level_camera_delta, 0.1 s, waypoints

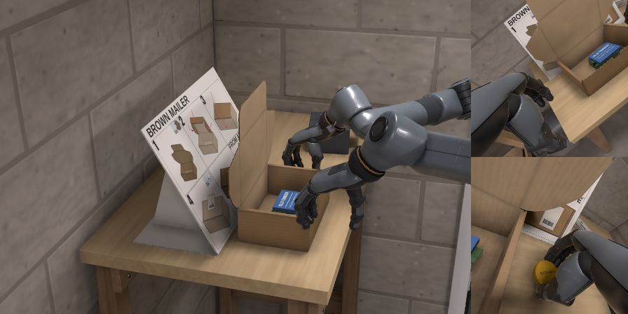R 148 739 1507, -5 100 -2, -80 -2 60, 41, tips 16 20 123, 26 77 125, 6 77 124, -15 71 121. L 163 629 1086, 2 100 8, 91 1 -41, 63, tips 17 -7 124, 27 -86 125, 6 -87 124, -16 -86 121. Base. Camera 773, -1 42 91, 100 2 0

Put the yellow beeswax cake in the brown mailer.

R504456495500500500486t501512498i499492498m500497499r500500500 L500499501500500500499t500500500i500499500m500500500r500500500 B499500500
